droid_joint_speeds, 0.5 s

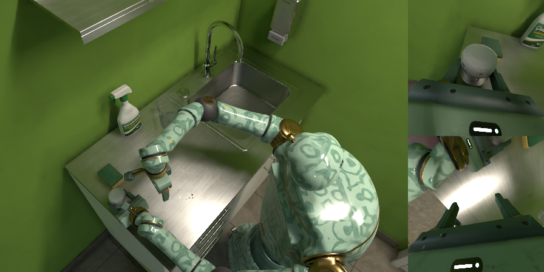R joints 112 21 -85 78 -126 127 -15, 548 -101 1077, 0 0 -100, 49 -87 0, 84. L joints 69 -3 -55 54 -139 32 -14, 713 -123 948, 65 -68 -35, -73 -69 -1, 61. Torso joints 280. Camera 475 347 1999, -9 -58 -81, -100 8 5

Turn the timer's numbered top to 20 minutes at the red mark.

[0.00, 0.00, 0.00, 0.00, 0.00, 0.00, 0.00, 0.24, -0.24, 0.47, -0.08, 1.14, -0.24, 0.43, 0.22, 0.54, 0.000]
